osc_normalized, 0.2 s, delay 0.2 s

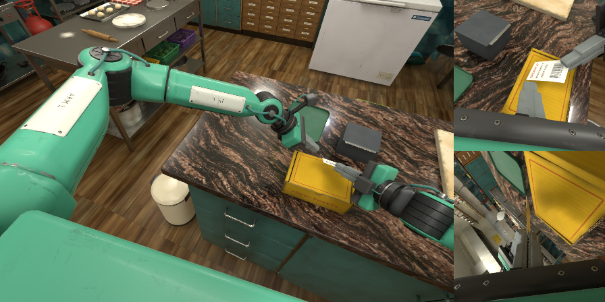R 550 -181 1068, 67 62 -41, -57 8 -82, 0. L 607 -108 1067, 10 -77 -63, -99 -12 -1, 0. Base. Head 17 51. Camera 129 19 1571, 60 18 -78, 29 -96 0

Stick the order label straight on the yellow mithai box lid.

[-0.003, 0.004, -0.007, 0.000, 0.000, 0.000, 1.00, 0.000, 0.000, 0.000, 0.000, 0.000, 0.000, 1.00, 0.000, 0.000, 0.000, 0.000, 0.000]
